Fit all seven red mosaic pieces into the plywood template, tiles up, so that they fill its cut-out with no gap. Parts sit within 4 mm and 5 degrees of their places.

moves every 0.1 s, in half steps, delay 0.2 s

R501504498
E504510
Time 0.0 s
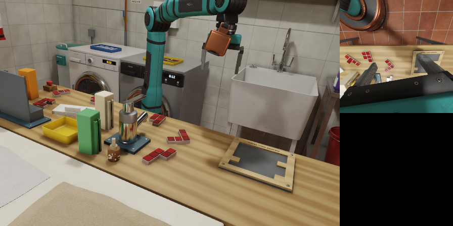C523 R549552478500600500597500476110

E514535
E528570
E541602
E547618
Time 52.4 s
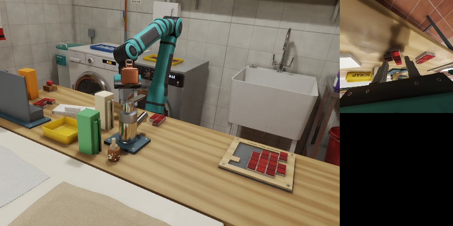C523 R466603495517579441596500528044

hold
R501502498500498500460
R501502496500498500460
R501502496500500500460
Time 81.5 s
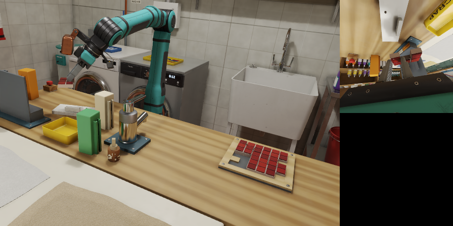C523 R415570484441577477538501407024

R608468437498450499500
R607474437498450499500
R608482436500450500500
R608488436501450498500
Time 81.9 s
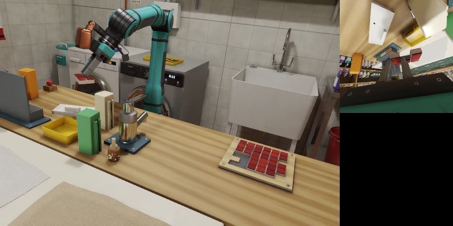C523 R431564476449577462560501420024

R610490437500448497500
R611492438500448497500
R610494438499448498500
R611498439499450498500
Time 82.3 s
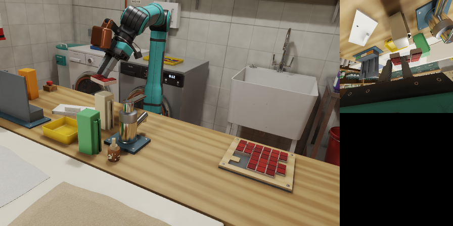C523 R449561465462578449581501441024

R610502439499450498500
R613504439499450498500
R611506439499450498500
R612506440500450500500
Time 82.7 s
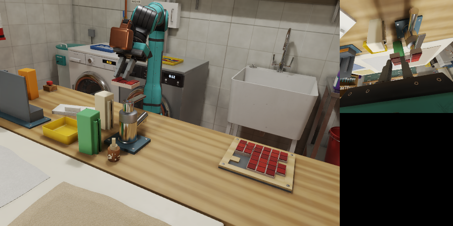C523 R470561454481577440596501471024

R611506441500450500500
R611508442500450498500
R612516443500450498500
R612530443500450498500
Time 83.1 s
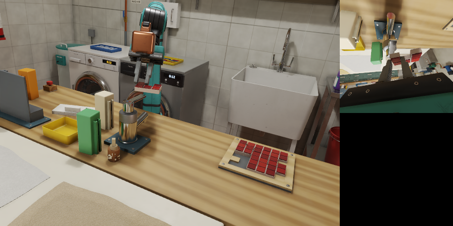C523 R486561446497577437600501496024

R612544443500450498500
R611554443500450498500
R612558445500450498500
R611562446500450498500
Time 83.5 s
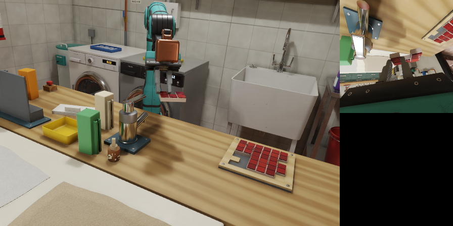C523 R505566437515577439597501525024

R611562447501450498500
R609564446501450498500
R609564446501450498500
R609564447501450498500
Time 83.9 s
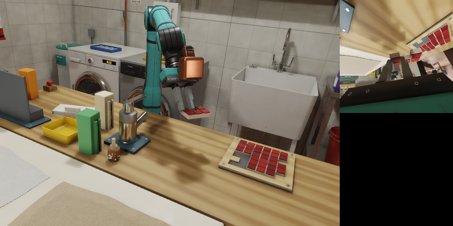C523 R524576429532578446585501552024

R609564447500450500500
R609564450500450500500
R608562449501450499500
R602562452501452499500
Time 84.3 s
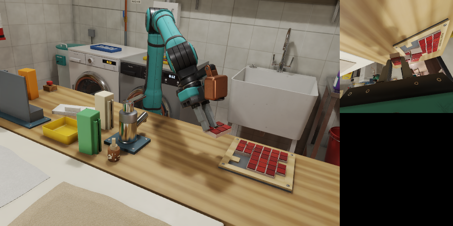C523 R545587420548578459564501577024

R582562459500460497500
R558560471501472497500
R530542485
R513524491500494500500
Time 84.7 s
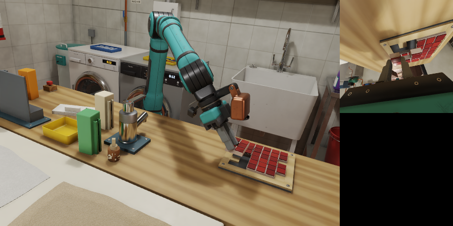C523 R558596414556578471545500589024

hold
hold
hold
hold
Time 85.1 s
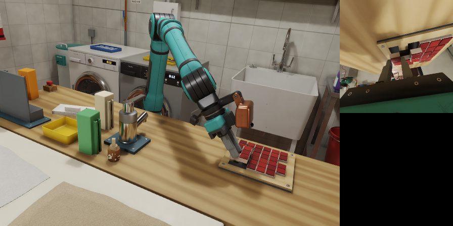C523 R559598413557578472544500590024

hold
R502504499
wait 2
R501508497
R503514496
R503520496
R502524499
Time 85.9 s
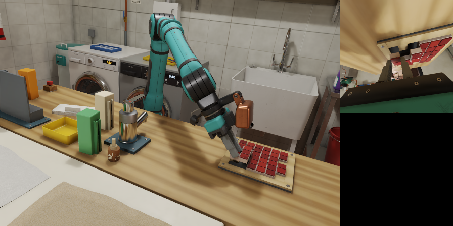C523 R559598413557578472544500590024

R502526499
R502528499
R501522497
R501516497
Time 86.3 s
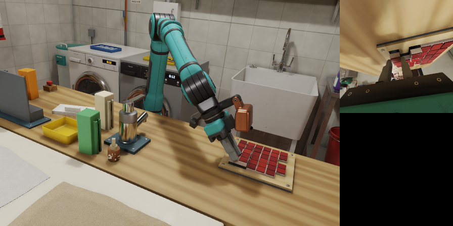C523 R559601413557578472544500590024

R501510497
R501508497
R501508497
hold
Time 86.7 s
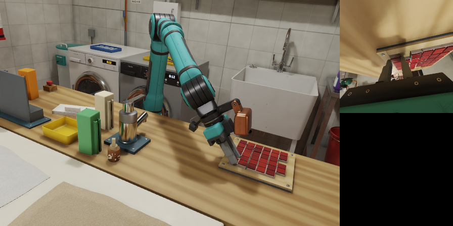C523 R559604413557578472544500590024

hold
R503506496500500500510
R503506496500500500509
hold
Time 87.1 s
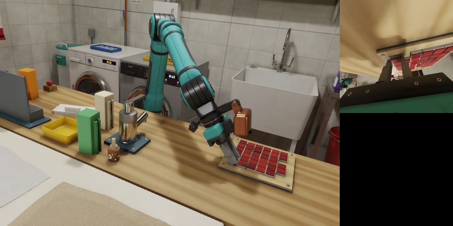C523 R559604413557577472544500590034

hold
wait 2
R502476499
R500450500500502500500
R497428504500510500500
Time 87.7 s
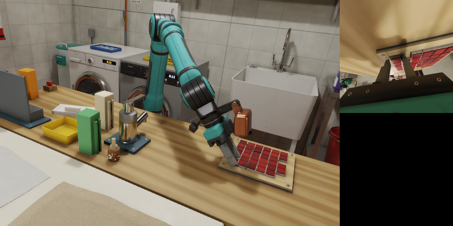C523 R559604413557577472544500590033

R494430510500520500500
R490434516500532500500
R487434521500540500540
R484436524500546500540
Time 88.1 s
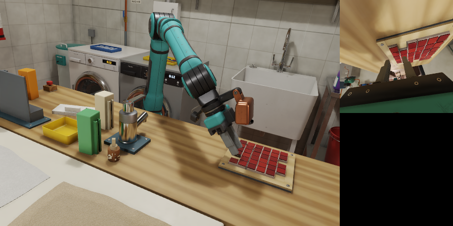C523 R558592414555577468550500586033

R483440524500546500540
R485450523500542500540
R488462517500532500531
R493478507500520500500
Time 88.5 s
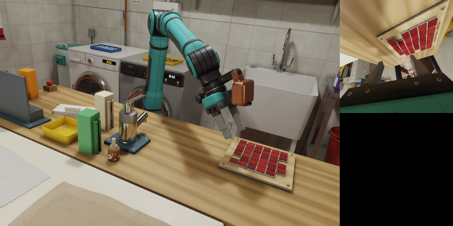C523 R555581419545577455571500571089

hold
R501502498
hold
hold
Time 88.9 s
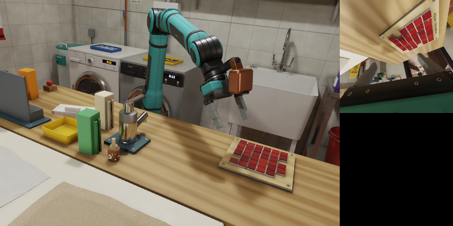C523 R554576421539577450579500562110

hold
hold
hold
hold
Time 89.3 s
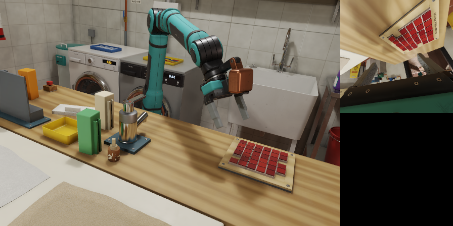C523 R554576421539577450579500562110

hold
hold
hold
hold
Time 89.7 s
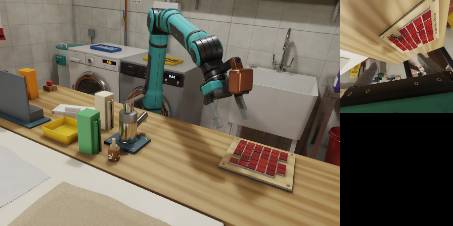C523 R554576421539577450579500562110

done
